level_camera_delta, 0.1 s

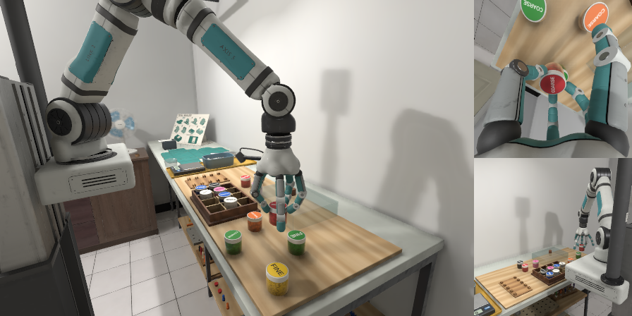R 92 260 513, 0 100 -1, 98 0 20, 41, tips 0 -29 146, 90 -29 145, 17 23 147, -17 23 146, -89 -29 145. Base. Camera 1264, -1 25 97, 100 4 0

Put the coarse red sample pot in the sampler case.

R481500550501513500486t500511495i500500500m494492496r506492496l500500500
